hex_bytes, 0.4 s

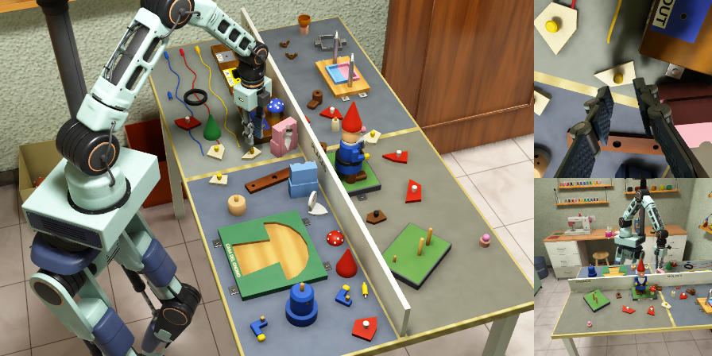R -59 1360 1600, 0 100 -1, 66 1 75, 28. Base. Camera 1441, -1 69 72, 100 2 0

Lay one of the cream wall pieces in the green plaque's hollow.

81F7DF8AF8018038F2CC1800800800
